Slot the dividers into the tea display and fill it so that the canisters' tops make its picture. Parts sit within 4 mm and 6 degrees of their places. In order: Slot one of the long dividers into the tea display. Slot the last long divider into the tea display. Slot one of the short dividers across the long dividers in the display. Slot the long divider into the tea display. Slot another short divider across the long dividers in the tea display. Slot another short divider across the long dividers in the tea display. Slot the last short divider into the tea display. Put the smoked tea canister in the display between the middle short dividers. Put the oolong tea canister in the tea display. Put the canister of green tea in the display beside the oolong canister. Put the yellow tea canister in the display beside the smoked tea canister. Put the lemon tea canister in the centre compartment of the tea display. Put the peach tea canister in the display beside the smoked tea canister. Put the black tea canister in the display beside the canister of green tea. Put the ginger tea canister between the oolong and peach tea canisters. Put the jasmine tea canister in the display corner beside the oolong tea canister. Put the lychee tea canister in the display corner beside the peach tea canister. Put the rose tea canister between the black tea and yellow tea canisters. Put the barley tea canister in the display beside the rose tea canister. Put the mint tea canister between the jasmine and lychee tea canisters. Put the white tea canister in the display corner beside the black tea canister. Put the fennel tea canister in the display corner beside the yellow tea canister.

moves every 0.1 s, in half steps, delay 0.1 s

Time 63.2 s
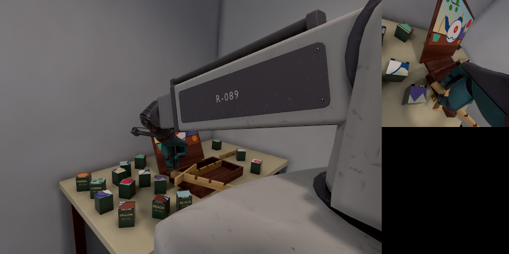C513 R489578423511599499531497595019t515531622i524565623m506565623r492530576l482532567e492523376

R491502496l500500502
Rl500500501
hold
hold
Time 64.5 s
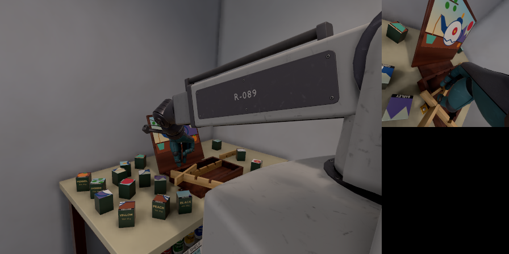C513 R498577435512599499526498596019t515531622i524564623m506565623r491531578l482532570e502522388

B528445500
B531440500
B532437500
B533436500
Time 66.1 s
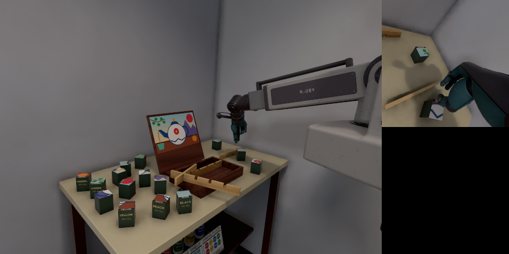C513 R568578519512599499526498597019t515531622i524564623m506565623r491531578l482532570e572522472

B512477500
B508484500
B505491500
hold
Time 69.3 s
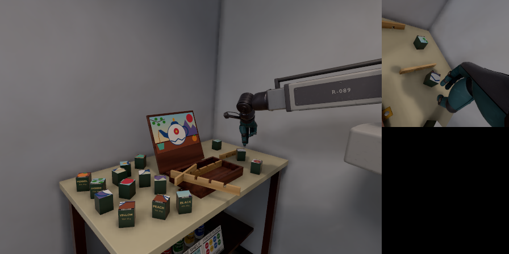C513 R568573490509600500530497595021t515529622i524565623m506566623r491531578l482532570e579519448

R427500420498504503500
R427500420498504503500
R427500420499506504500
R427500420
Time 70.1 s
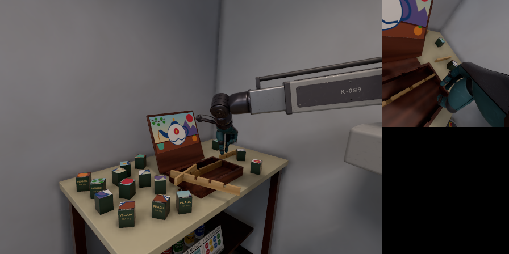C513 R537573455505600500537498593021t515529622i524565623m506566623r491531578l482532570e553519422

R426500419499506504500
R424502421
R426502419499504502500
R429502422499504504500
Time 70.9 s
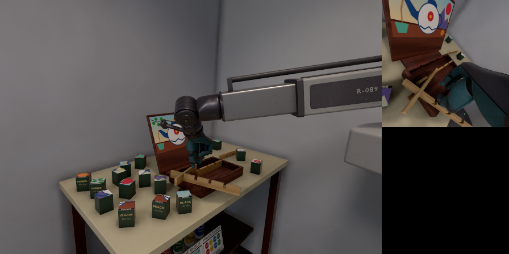C513 R508575424501600500543500590021t515529622i524565623m506566623r491531578l482532570e525520395

R492514491
R498510499
hold
R500502503
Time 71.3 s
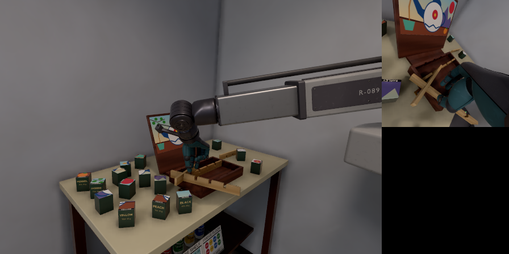C513 R506577421500600500543500590021t515529622i524565623m506566623r491531578l482532570e522523392

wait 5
R503498502
hold
hold
R500498503
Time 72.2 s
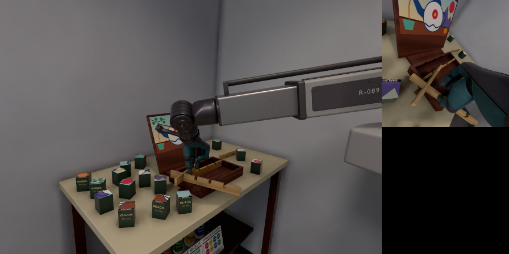C513 R506577422500600500543500591021t515529622i524565623m506566623r491531578l482532570e523523393

hold
R500500503
R499510504500502500500
R498522509
R498530509
R498530506
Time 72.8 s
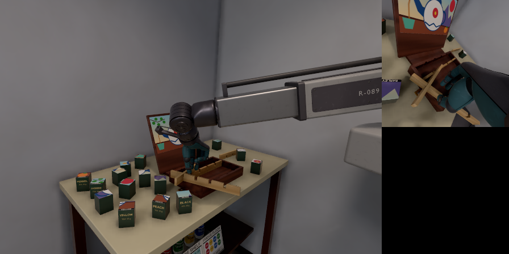C513 R506580422500600500543500590021t515529622i524565623m506566623r491531578l482532570e522525393

R500528503
R500526503
R500518503
R500510503
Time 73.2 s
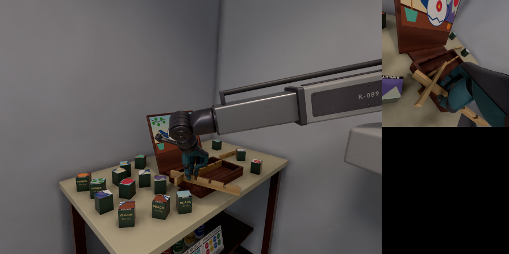C513 R506586423500600500543500590021t515529622i524565623m506566623r491531578l482532570e522530393

hold
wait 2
Rt500503500i500499500m500497500
Rt500505500i500498500m500496500
Ri500497500m500496500
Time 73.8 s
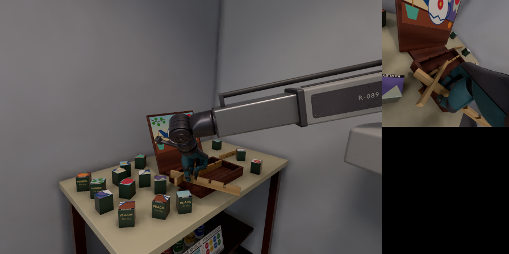C513 R506587423500600500543500590020t515530622i524565623m506565623r491531578l482532570e521531394

Rt500504500m500495500
Rt500504500i500497500m500496500
Ri500497500m500495500
Rt500503500m500495500
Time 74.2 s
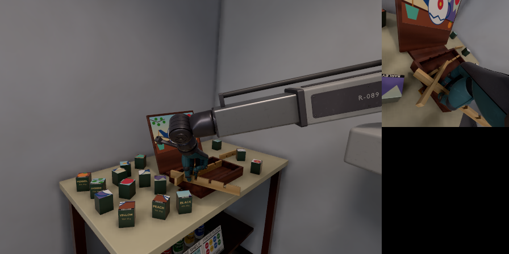C513 R506587423500600500543500590011t515535622i524562623m506559623r491531578l482532570e521531394

Ri500497499m500499500
Rt500499500i500495499m500501500
Ri500497500
Rt500502499i500504501m500498499
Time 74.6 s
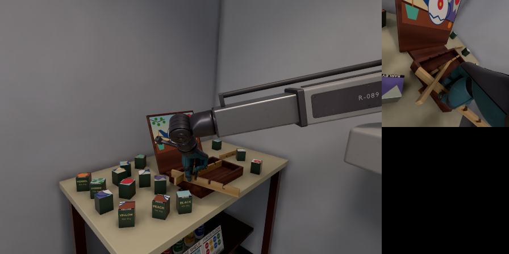C513 R506587423500600500543500590007t515536622i524559622m506558623r491531578l482532570e521531394

Rt501509497i499504500m500495498r500500498l500500499
Rt501512496i499500500m500493498r500499496l501499497
Rt501512496i499497499m499493497l502499496
Ri499496499m499492496r500499496l502500496
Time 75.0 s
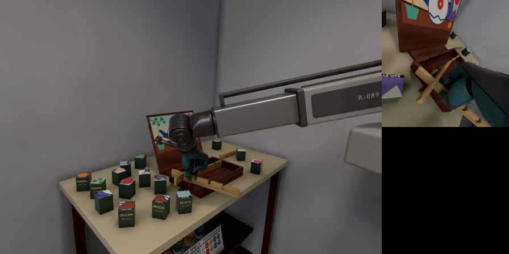C513 R506587423500600500543500590006t516538621i523561622m506557623r491531577l482532569e521531394

Rm499493497r500499496l502500496
Rr500499496l501499496
Rt499509497i500496499r500499496l501499496
Rr500499496l500499496
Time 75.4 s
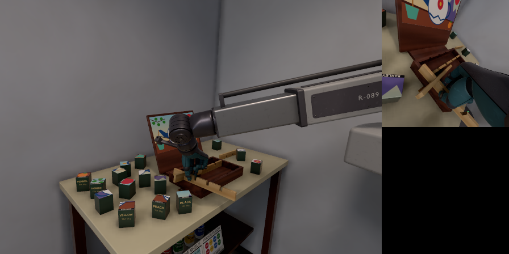C513 R506587423500600500543500590005t516539621i523561622m506557623r492530573l484531563e521531394

Rt500514494i499493498m500490495r500499496
R500492503t501517492i499492498m500489494r500499496l500500498
R502484504500498500500t501518492i499492498r500499496l500501498
R504478505500494500500i499492498r500500496
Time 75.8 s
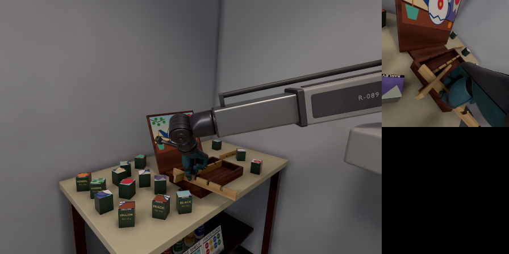C513 R506587423500600500543500590004t516539621i523560622m507556623r492529569l483530559e521531394

R507478508500488500500l500501498
R508484509500480500500
R510490513501472498500t500517493m498488495r500500497
R512494517503466500500
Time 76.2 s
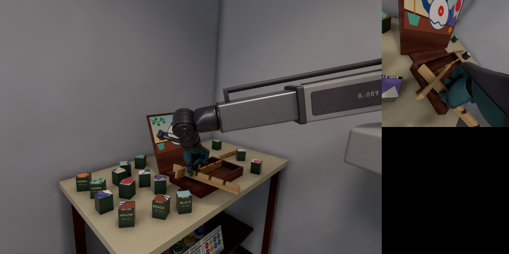C513 R507583424500600500535499594004t516539621i523560622m507557623r492528566l483531557e525527394

R512496517503462500500
R515496516503460500500
R514496515503462500500
R515496516502462501500
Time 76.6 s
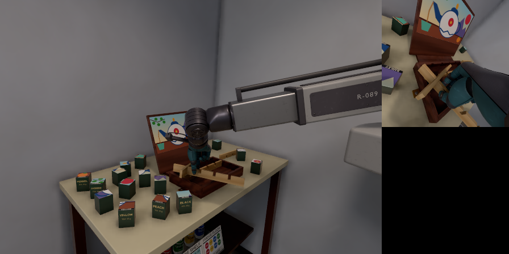C513 R509582427501600503509497600004t516539621i523560622m505556623r492528564l483531556e534527395

R514498515502462501500
R515498516503462500500
R515498516503460500500
R515498516502460501500
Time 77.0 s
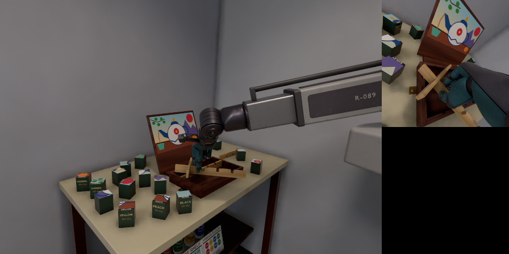C513 R512582430500600505482495598004t516539621i523560622m505556623r492528564l483531556e545526397

R515498516502462501500
R514498518502462501500
R515500516502462501500
R515500516502462501500t499517493m500488494l501500501
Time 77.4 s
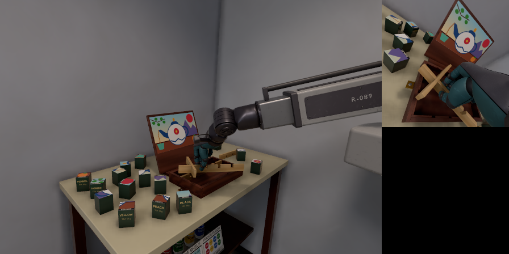C513 R515581433499600506455494589004t516539621i523560622m505556623r492528564l483531556e555526402

R515500516503462502500
R514500518503462502500
R514500515500464503500
R512500514500466503500
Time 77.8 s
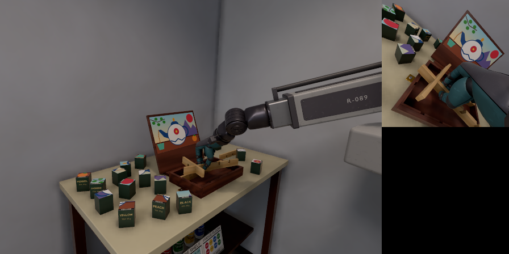C513 R518582436496600508432492573004t515539622i523559622m506556623r492528564l483531556e564527408

R512500514502470501500
R510502513502474501500
R508504509499482502500
R505508506499488502500
